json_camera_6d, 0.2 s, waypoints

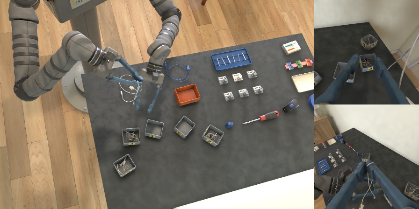R -68 -83 1097, 79 45 42, -31 88 -36, 0. L -58 12 1303, -26 94 22, -96 -27 -1, 36. Camera 2226, 10 -34 -93
{"right": {"position": [-0.068, -0.083, 1.097], "rotation": [0.528, -0.153, -0.836, -0.312, 0.880, -0.359], "gripper": 0.000}, "left": {"position": [-0.058, 0.012, 1.303], "rotation": [-0.048, 0.219, -0.975, -0.964, -0.266, -0.012], "gripper": 0.036}}

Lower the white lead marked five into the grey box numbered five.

{"right": {"position": [-0.068, -0.083, 1.098], "rotation": [0.530, -0.155, -0.834, -0.312, 0.879, -0.361], "gripper": 0.000}, "left": {"position": [-0.059, 0.001, 1.305], "rotation": [-0.052, 0.218, -0.975, -0.964, -0.267, -0.008], "gripper": 0.037}}
